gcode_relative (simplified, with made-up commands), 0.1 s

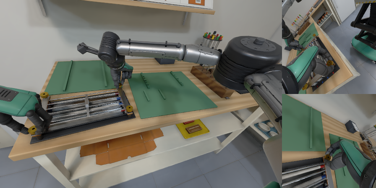R 638 -134 874, 1 1 -100, 81 -58 0, 16, tips 15 30 124, 24 60 125, 6 62 125, -10 42 56, -22 42 51. L 479 145 872, 1 1 -100, 18 98 1, 16, tips 16 -31 124, 23 -61 124, 6 -62 124, -10 -42 56, -22 -42 51. Base. Head -22 25. Camera 203 -34 1185, 69 -35 -63, -37 -92 10

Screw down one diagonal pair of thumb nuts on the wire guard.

T1 G91 G1 X-0.4 Y0.2 Z-0.1 A0.0 B-0.3 C-11.4 S0.4
T2 G91 G1 X0.0 Y0.6 Z-0.2 A0.1 B-0.2 C-11.7 S0.9
T2 M100 (thumb) -1.1 0.3 0.1
